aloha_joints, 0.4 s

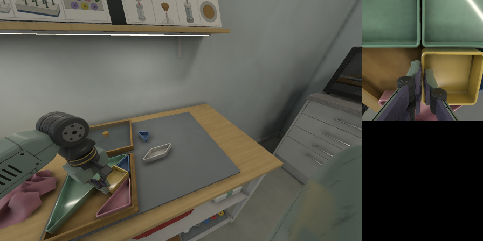R joints -77 105 68 130 64 96 91, 554 45 58, 0 0 -100, 52 -85 0, 3. Torso joints 574. Base. Camera 229 -50 472, 68 -47 -56, -57 -82 0
[-1.343, 1.834, 1.187, 2.269, 1.120, 1.682, 1.588, 0.02, 0.574, 0.000, 0.000, 0.000]

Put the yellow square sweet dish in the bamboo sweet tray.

[-1.344, 1.821, 1.209, 2.284, 1.143, 1.667, 1.585, 0.00, 0.574, 0.000, 0.000, 0.000]
